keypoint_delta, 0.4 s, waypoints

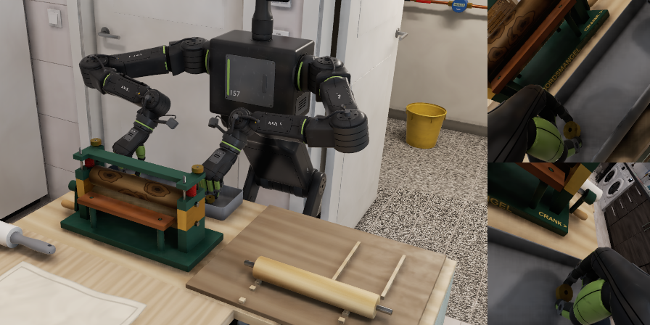R -303 760 1511, -1 100 1, -73 0 -69, 10, tips 16 29 124, 16 63 126, 7 45 62, -10 43 56, -22 41 51. L -70 762 1401, 0 100 0, 72 0 69, 11, tips 15 -29 124, 15 -66 125, 7 -45 63, -10 -43 56, -22 -42 51. Base. Camera 1648, 1 42 91, 100 -3 0

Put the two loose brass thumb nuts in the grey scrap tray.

R500508501494501492508501506t502518494i503481494r500499500l500500500 L500508500492500492509500507t500492498i501509498m500500500r500500500l500500500 B500500500
